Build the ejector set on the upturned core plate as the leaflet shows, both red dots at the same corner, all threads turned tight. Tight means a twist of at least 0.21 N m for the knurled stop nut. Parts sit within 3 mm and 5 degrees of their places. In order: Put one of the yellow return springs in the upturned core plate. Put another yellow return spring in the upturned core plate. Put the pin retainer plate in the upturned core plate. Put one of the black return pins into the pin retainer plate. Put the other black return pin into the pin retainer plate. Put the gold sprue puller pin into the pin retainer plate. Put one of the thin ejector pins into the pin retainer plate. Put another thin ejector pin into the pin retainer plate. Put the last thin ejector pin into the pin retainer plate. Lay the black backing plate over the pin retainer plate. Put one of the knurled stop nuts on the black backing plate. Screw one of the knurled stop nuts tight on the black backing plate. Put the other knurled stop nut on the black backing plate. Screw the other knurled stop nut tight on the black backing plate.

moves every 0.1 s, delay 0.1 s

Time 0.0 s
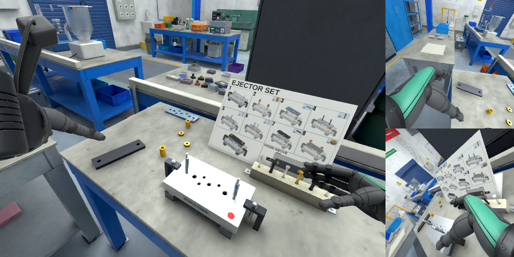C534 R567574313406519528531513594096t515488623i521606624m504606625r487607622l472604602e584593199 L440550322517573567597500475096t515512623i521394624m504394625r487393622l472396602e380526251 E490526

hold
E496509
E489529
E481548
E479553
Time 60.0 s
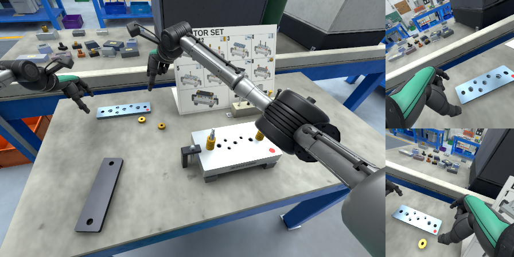C547 R465590390465594493481501598053t515500625i515593626m506544574r490540567l479539560e545558309 L408602378530595506522500402053t515500624i515407625m506456574r490460566l479461560e396545267 E485539

R500543499502498496500
R500520499
hold
hold
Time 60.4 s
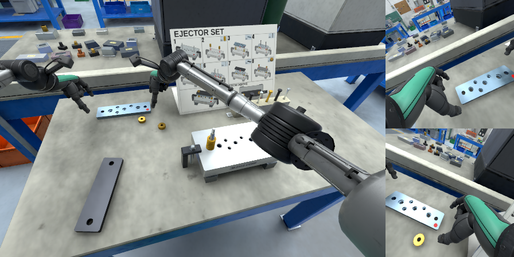C547 R466602390469595493479500598053t515500625i515593626m506544574r490540567l479539560e544561307 L408602378530595506522500402053t515500624i515407625m506456574r490460566l479461560e396545267 E485539

hold
hold
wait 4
L500499499
R499499499 L499499498
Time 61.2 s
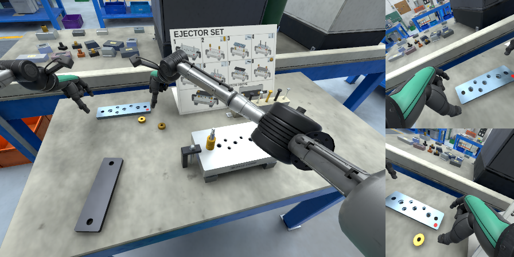C547 R466602390469595494479500598053t515500625i515593626m506544574r490540567l479539560e544561308 L408602378530595506521500402053t515500624i515407625m506456574r490460566l479461560e396545267 E485539

hold
hold
hold
R494507500 L504508501
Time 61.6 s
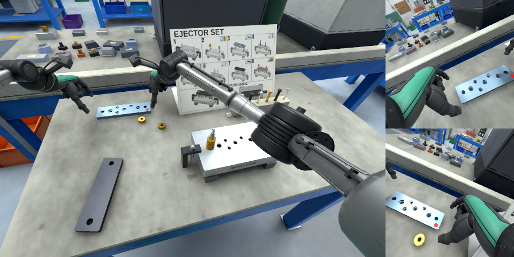C547 R465601390469595494479500598053t515500625i515593626m506544574r490540567l479539560e544561308 L408602377530595506521500402053t515500624i515407625m506456574r490460566l479461560e395545266 E485539

R488515500500501500500 L508518501
R487522500 L510525502
R489524499 L509527502
R493520498 L507521501
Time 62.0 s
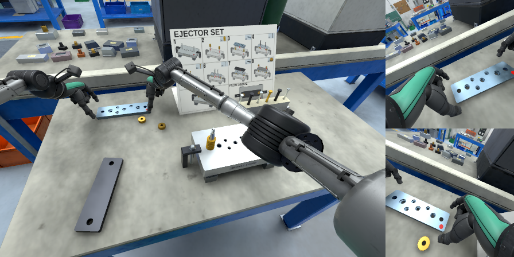C547 R461610390469595493480500598053t515500625i515593626m506544574r490540567l479539560e538562306 L412611378530595506521500402053t515500624i515407625m506456574r490460566l479461560e399549268 E485539

R496512498 L505513501
R499505499 L503506500501499500500
hold
R500500500 L500499500500500500500
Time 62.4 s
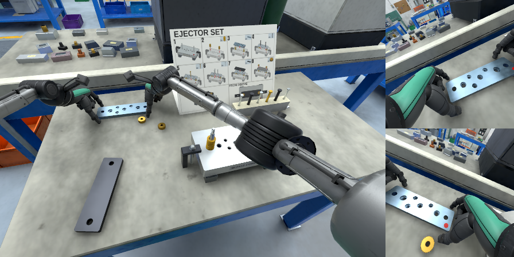C547 R459613390469595494480500598053t515500625i515593626m506544574r490540567l479539560e536563305 L413615378530595507522500403053t515500624i515407625m506456574r490460566l479461560e400551268 E485539

L500499500
Le500496501
Rt500500499
hold
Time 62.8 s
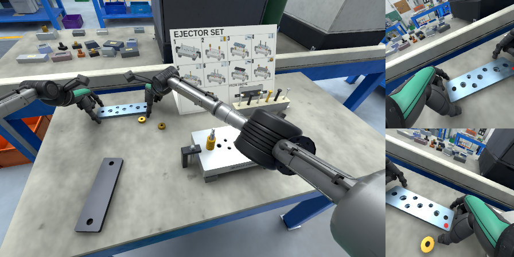C547 R459614390469595494480500598053t515500625i515593626m506544574r490540567l479539560e536563305 L413615379530595507522500402053t515500624i515407625m506456574r490460566l479461560e400550269 E485539

Rt500501500i500499500 Lt500497500i500502500
Rt500506500i500497499 Lt500495500i500505500
Lt500495500
Ri500496500 Lt500495500i500505500
Rt500506500i500493500 Lt500495500i500505500
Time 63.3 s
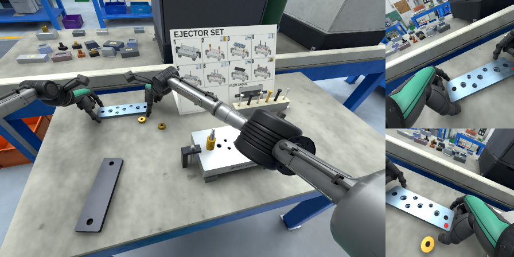C547 R459614390469595494480500598047t516505624i515590625m506544574r490540567l479539560e536563305 L413615379530595507522500402046t515495624i515412625m506456574r490460566l479461560e400550269 E485539

Lt500496500i500505500
Rt500505500i500495500 Lt500496500i500505500
Rt499505500i499494500 Lt500496500i500505500
Rt499505500i500499500 Lt500496500i500499500
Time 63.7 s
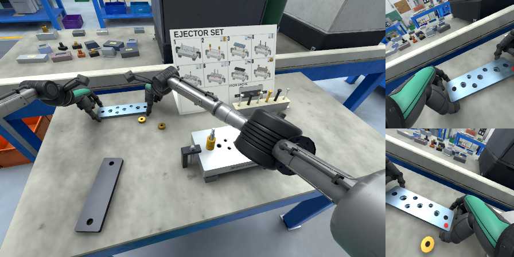C547 R459614390469595494480500598039t516509624i515583625m506544574r490540567l479539560e536563305 L413615379530595507522500402038t515490624i515417625m506456574r490460566l479461560e400550269 E485539

Lt500496500i500499500
Rt499504500
Lt500494500i501508500r500500499
Rt499500500i500498500 Lt501480497i502523497m500500497r500500497l500500498
Rt501513499i501484499m500500498r500500498l500500499 Lt502467492i503535492
Rt502528495i503471495m500500497r500500497l500500497 L500500500t503464490i504537490m500500497r500500497l501500497
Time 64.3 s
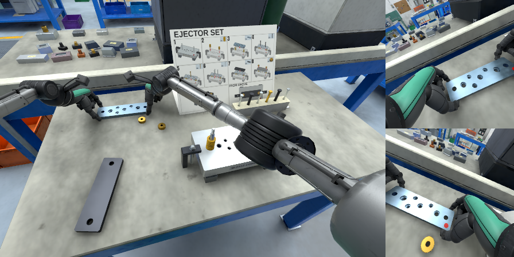C547 R459613390469595494480500598035t515513624i515582625m506544574r490540566l479539560e536563305 L413615379530595507522500402033t515486624i515419625m506456572r490460564l479461558e400550269 E485539

Rt503537490i504463490m500500497r500500497 Lt503462489i505538489m500500497r500500497
Rm500500497r500500497l501500497 Lm500500497r500500497l501499497
Rt503538489i504462489m500500497r500500497 Lm500500497r500500497
Rm500500497r500500497l501500498 Lm500500497r500500497l500500498
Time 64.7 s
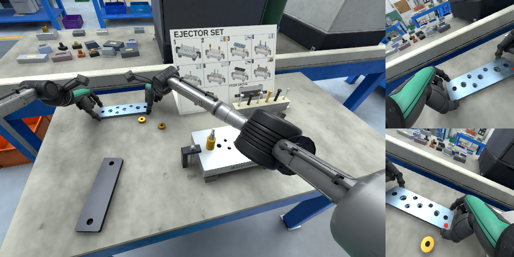C547 R459614390469595494480500598032t516515624i516581625m506544570r490540562l479539556e536563305 L413615379530595507522500402032t516485625i517419626m506456568r490460561l479460555e400550269 E485539

R499500500500500500500m500500497r500500497l500500498 Lm500500497l500500498
Lm500500497r500499497l500500498
Rt502537489m500500497r500501497l500500498
Lm500499498l500499498
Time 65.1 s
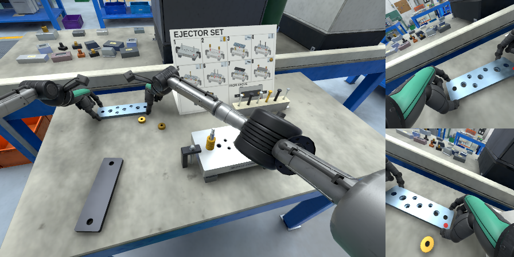C547 R460614390469595494480500598032t516515625i517581625m506544566r490540559l479539554e535563305 L413615379530595507522500403032t516485625i517419626m506456565r490459557l479460552e400550269 E485539

R499497500m500500497l500501498 L501497500
R500493499i502462489m500501498r499501498 L502493500t503463489m500499498r499499499l500499499
R502485498 L504485498
R505476496 L506475496
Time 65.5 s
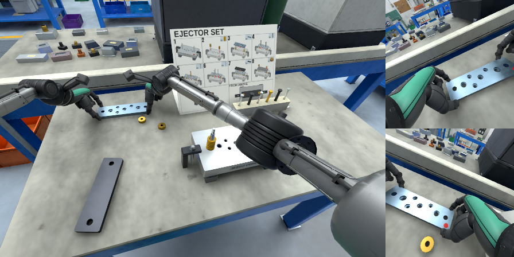C547 R460612389470595493480501598033t515515624i515581625m506545563r490541557l479540552e538563305 L414613378531595506522499403033t516485625i517419626m506455563r490458556l478459551e399549267 E485539

R509467494m500500499r500502499l500501499 L508467493
R512461493 L511462491
R513458492e522492506 L513459491
R514458492e521490506 L513460491
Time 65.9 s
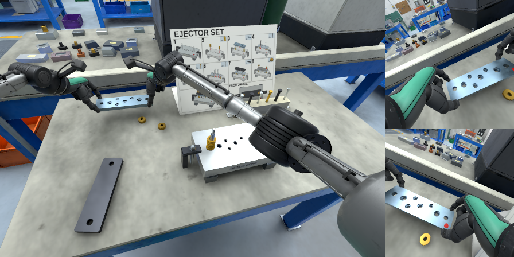C547 R464597387469595494480500598033t514515624i514581625m506545563r490543556l478541551e546561307 L418599375530595507522500403033t516485625i517419626m506455562r490458556l478459551e393543265 E485539

R515459492e518490505 L514460490
R515459492e517490505 L514460490
R516459491e517490504 L515461489e494482495
R519462489e518491503 L517464488e495483496
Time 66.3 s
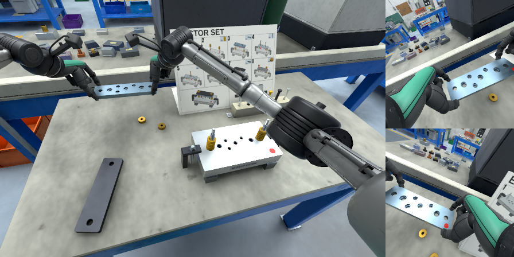C547 R470582383469595494480500598033t514515624i515581625m506545562r490543556l478541551e554558309 L424583372530595507522500403033t516485625i517419626m506455562r490458556l478459551e390535262 E485539

R523464488e521492501 L521466485500500500500e495485495
R527470485e525495499 L526472482e496488495
R531477483499499500500e529498496 L530479480500500500500e496490495
R534484481e533501494 L532486478e497493496
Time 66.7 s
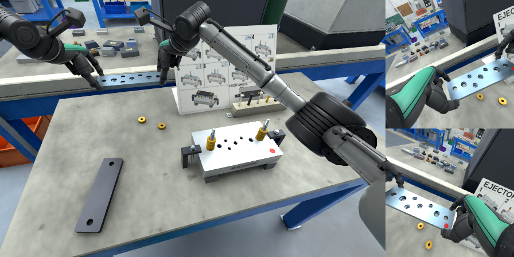C547 R481570377469595494479500598033t514515624i515581625m506545562r490543556l478541551e565556308 L435571365530595508523501403033t517485625i517419626m506455562r490458556l478459551e388530260 E485539

R536490480500499500500e536503490 L534492476499499500500e498495497
R536495480500499500500e537503487 L535495476e499496499
R537496480 L535497476500500500500e501498501
R537497479499499500500 L535499475500500500500t503463489r500499499l500499500e502498502
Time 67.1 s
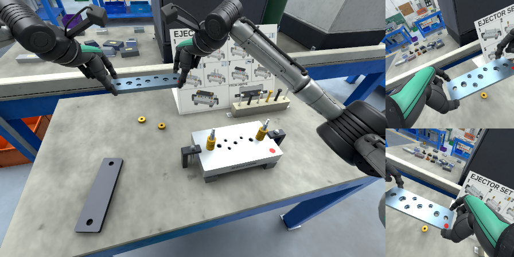C547 R495568367469595493478500598033t514515624i515581625m506545562r490543556l478541551e580558303 L450570355530595508525500403033t517485625i517419626m506455562r490458556l478459551e388528259 E485539

R537497480 L534498476500499500500e504496504
R534497481500499500500t505538489l500501500 L532498478e505496506
R527498486 L524499483e504498505
R518498491499499500500 L515499488
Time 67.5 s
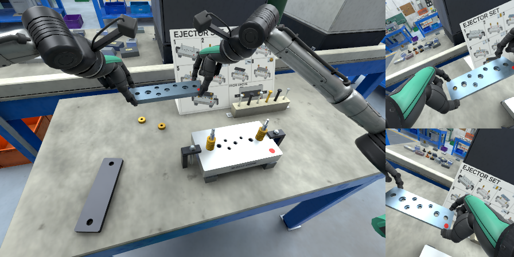C547 R508569359469595493476500597033t514515625i515581625m506545562r490543556l478542551e594557295 L463570346530595508526500403033t518485625i517419626m506455562r490457556l478458551e389527262 E485539

L506497494
R503497499
hold
L499498499500500500500
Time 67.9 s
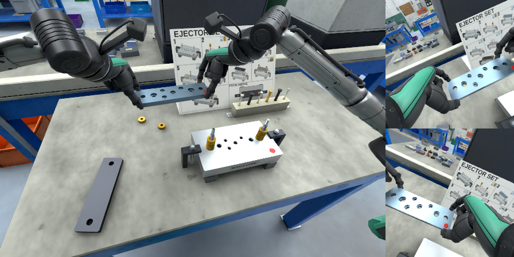C547 R510569358469595492475501597033t515515625i515581625m506545562r490543556l478542551e596556293 L465570345530595508526500403033t518485625i517419626m506455562r490457556l478458551e390527262 E485539

hold
hold
hold
B497496501
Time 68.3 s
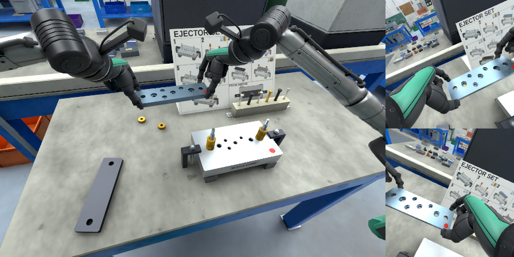C547 R510569358469595491475501597033t515515625i515581625m506545562r490543556l478542551e596556293 L465570345530595508526500403033t518485625i517419626m506455562r490457556l478458551e390527262 E485539

B492489501
B486481500
B481474500
B477469500
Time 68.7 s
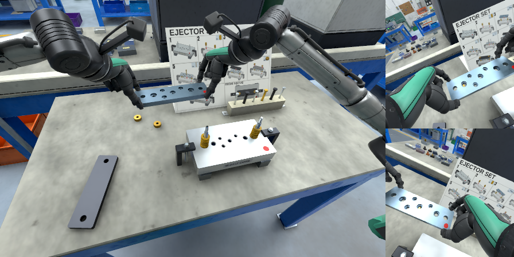C547 R510569358470595491475501597033t515515625i515581625m506545562r490543556l478542551e596556293 L465570345530595508526500403033t518485625i517419626m506455562r490457556l478458551e391527262 E485539

B474465500
R502497500 B472462501
B472460501
B472461500
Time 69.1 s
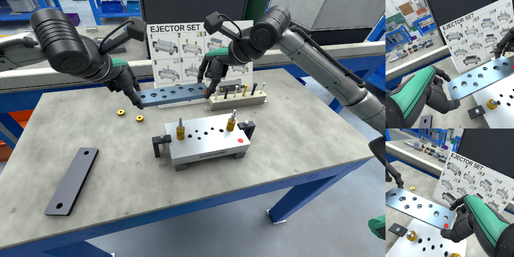C547 R510569358469595491475501597033t515515625i515581625m506545562r490543556l478542551e596556293 L465570345530595508526500403033t518485625i517419626m506455562r490457556l478458551e390527262 E485539

B474464500
B477468500
B481473500
Rt506538489 B485480500
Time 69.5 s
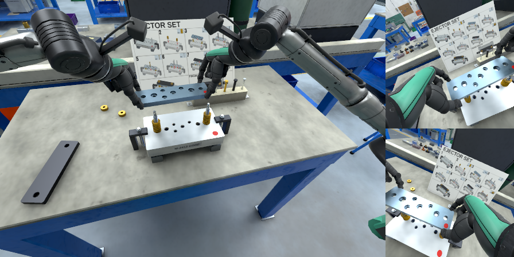C547 R510569358469595492475501597033t515515625i515581625m506545562r490543556l478542551e595556294 L465570345530595508526500403033t518485625i517419626m506455562r490457556l478458551e389527262 E485539

L497498500 B491488500
hold
hold
hold
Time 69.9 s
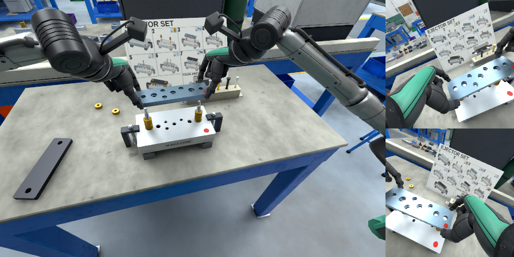C547 R510569358469595492475501597033t515515625i515581625m506545562r490543556l478542551e596556293 L465570345530595508526500403033t518485625i517419626m506455562r490457556l478458551e390527262 E485539

Lt500463489
hold
hold
hold
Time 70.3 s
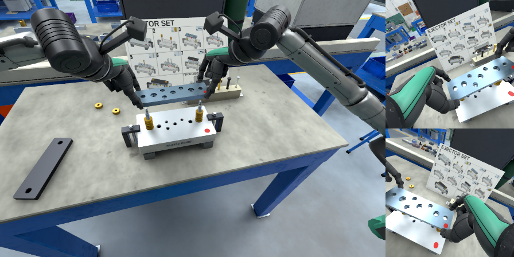C547 R510569358469595492475501597033t516514625i515581625m506545562r490543556l478542551e595556293 L465570345530595508526500403033t518485625i517419626m506455562r490457556l478458551e390527262 E485539

hold
R499503499 L499503499
R499508498 L499508499
R499510497 L498511499501501500500
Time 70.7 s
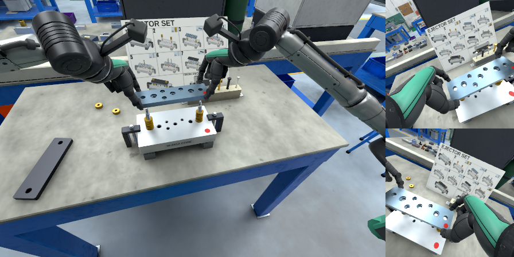C547 R510571358470595492475501597033t516514625i515581625m506545562r490543556l478542551e596557293 L465572345530595508526500403033t517485625i517419626m506455562r490457556l478458551e390528262 E485539

R499509498501501500500 L498510499
R500506499 L498507498
R500502499500501500500 L499502499
L500498499500501500500
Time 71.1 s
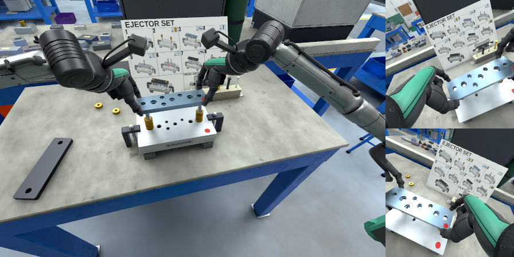C547 R510575358469595492476500597033t516514625i515581625m506545562r490543556l478542551e597558292 L464576345530595508526500403033t517485625i517419626m506455562r490457556l478458551e389530262 E485539

hold
hold
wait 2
R502498500499501500500 L501498500500501500500
R504499500499502500500 L502498501499502500500
